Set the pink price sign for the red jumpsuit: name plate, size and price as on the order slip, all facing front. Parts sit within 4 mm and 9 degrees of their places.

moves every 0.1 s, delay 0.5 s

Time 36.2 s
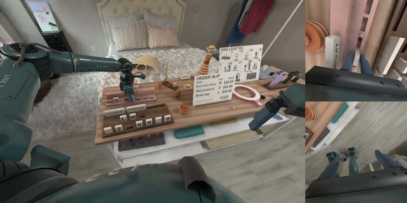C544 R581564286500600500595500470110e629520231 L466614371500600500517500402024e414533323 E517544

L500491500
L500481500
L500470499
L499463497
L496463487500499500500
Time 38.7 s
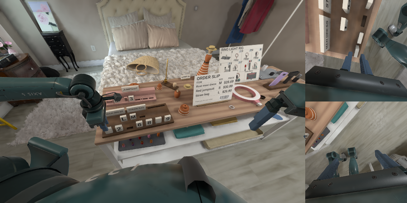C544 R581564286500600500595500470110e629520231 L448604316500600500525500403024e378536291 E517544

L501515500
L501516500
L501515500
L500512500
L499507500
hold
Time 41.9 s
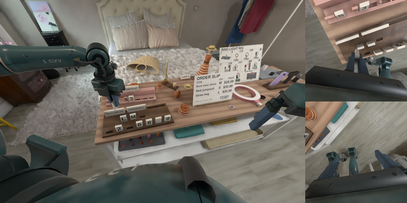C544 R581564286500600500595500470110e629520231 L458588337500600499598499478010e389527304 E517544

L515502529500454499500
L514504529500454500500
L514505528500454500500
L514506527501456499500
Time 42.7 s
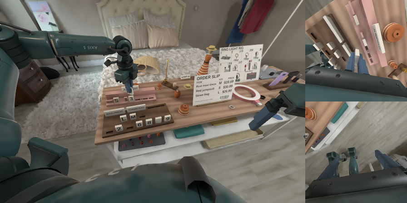C544 R581564286500600500595500470110e629520231 L470590362500600499537501593010e409522318 E517544

L501507501501498500500
L500503500
hold
hold
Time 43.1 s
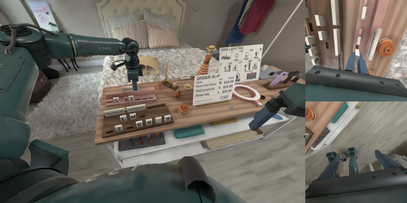C544 R581564286500600500595500470110e629520231 L475594371500600499489501599010e419524323 E517544

hold
hold
L500507500
L500515499
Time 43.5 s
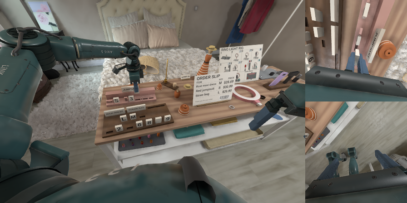C544 R581564286500600500595500470110e629520231 L475598372500600500482500598010e420526324 E517544

L500522499e503506502
L500523500
L500521500
L500517500
L501512500
L500509500
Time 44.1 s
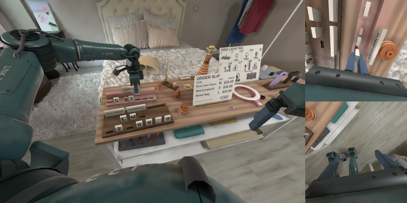C544 R581564286500600500595500470110e629520231 L475601372500600500482500598010e421527325 E517544

L500508500
L500507500
L500504500
hold
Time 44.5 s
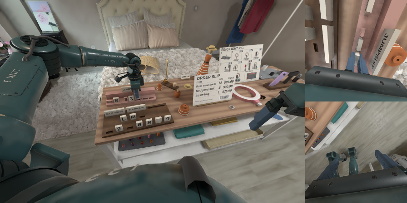C544 R581564286500600500595500470110e629520231 L475609372500600500482500598010e422530325 E517544

hold
L500502500499500499514
hold
L500501500500500500500
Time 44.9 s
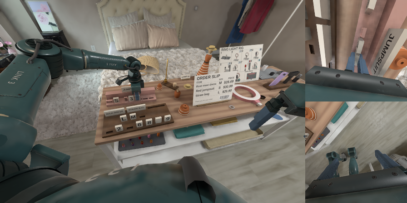C544 R581564286500600500595500470110e629520231 L475613372500600500482500598010e423532326 E517544

hold
hold
hold
hold
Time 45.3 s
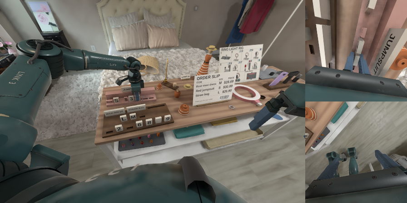C544 R581564286500600500595500470110e629520231 L475614372500600499482501598020e423532326 E517544

hold
hold
hold
L500491500
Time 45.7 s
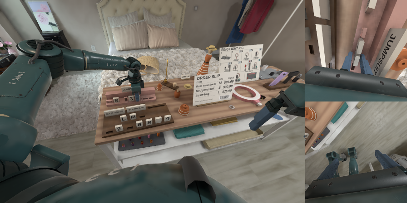C544 R581564286500600500595500470110e629520231 L475614372500600500483500598024e423532326 E517544

L500481500
L501469499500502500500
L502463497500506500500
L506467491500518500500
L510476485500531500500
L513485482500539501500
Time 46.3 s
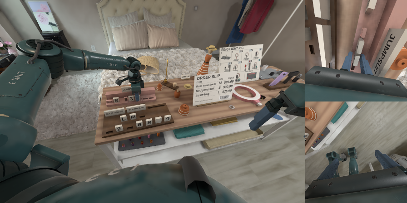C544 R581564286500600500595500470110e629520231 L475612372500600500483500598024e422532326 E517544

L515491480500543501500e501494499
L516495479500545500500e502496500
L516498479500545500500e502498500
L515499479500544500500
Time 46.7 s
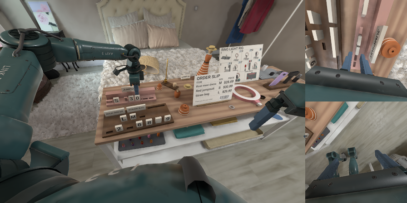C544 R581564286500600500595500470110e629520231 L476600371500600500490500600024e420526324 E517544

L516499479500545500500
L515500479500545501500
L515501479500545501500
L516500479500545500500
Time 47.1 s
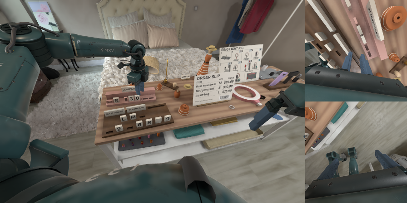C544 R581564286500600500595500470110e629520231 L482594363500600500548500588024e420523324 E517544

L516501479500545500500e509500503
L516502479500545500500e510499503
L515504479500545500500
L515505479500545500500
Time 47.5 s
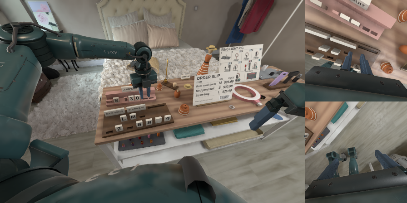C544 R581564286500600500595500470110e629520231 L489593354500600500593500538024e422523324 E517544

L515507480500544500500
L515509481500542500500
L514512482500538501500
L510516487500527500500
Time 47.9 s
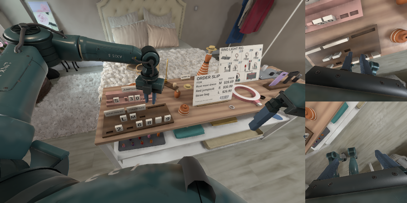C544 R581564287500600500595500470110e629520231 L497594344500600500593500463024e425524325 E517544

L505518494500514500500
L501515498500506500500e504504501
L500508500
L500503500
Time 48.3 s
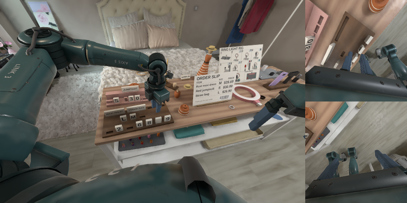C544 R581564286500600500595500470110e629520231 L503597335500600500550500413024e430526327 E517544

hold
hold
hold
hold
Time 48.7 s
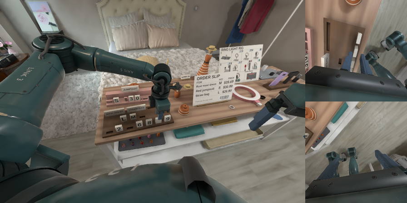C544 R581564286500600500595500470110e629520231 L506603331500600500524500403024e434529328 E517544

L499505501500499500500
L498510501
L498514501
L499516501
L500515501
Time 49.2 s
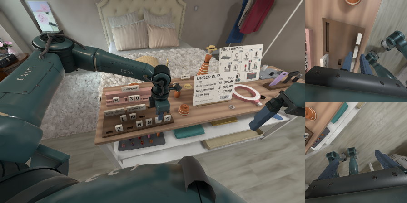C544 R581564286500600500595500470110e629520231 L506604331500600500524500403024e434529328 E517544

L501513500
L501507500
hold
hold
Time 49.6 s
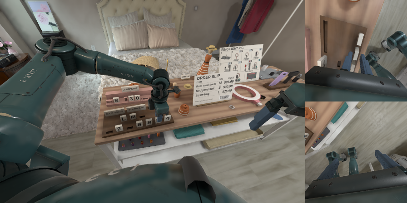C544 R581564286500600500595500470110e629520231 L505608331500600500525500403024e434531328 E517544

L500500500500500500476
hold
hold
hold
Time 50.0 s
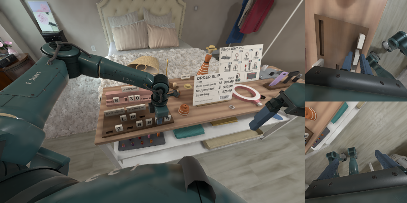C544 R581564286500600500595500470110e629520231 L505613331500600500525500403024e434534329 E517544

hold
hold
hold
hold
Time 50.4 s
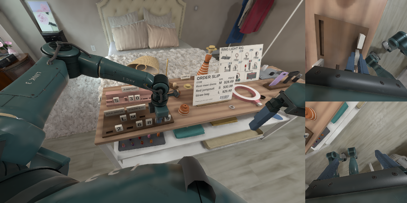C544 R581564286500600500595500470110e629520231 L505613332500600500525500403011e435534329 E517544

L499490500
L499480500
L500468500
L500461501500497500500
L497460505500488500500
L495465511499478500500e493479495
L493476517499467500500e494485496
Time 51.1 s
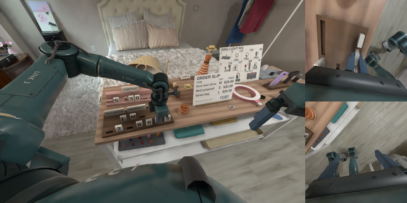C544 R581564286500600500595500470110e629520231 L505610331500600500525500403010e434533329 E517544

L491487521500458500500e494492497
L491494522500454500500
L491495523500454500500
L490497522500455500500
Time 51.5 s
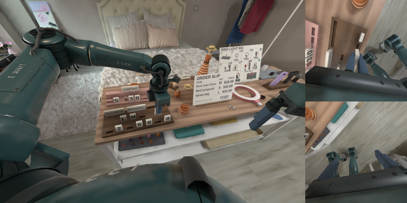C544 R581564286500600500595500470110e629520231 L505596332500600500533500405010e431526327 E517544

L490499522500454500500
L491499522500454500500
L491499522500454500500e500496499
L490500522501454500500e500495499
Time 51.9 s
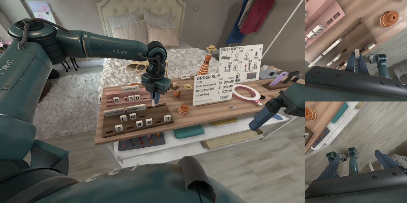C544 R581564286500600500595500470110e629520231 L501589342500600500585500447010e429522326 E517544

L491501523501454500500e501496499
L491502522500455499500
L491502522500455499500
L490504522500454500500
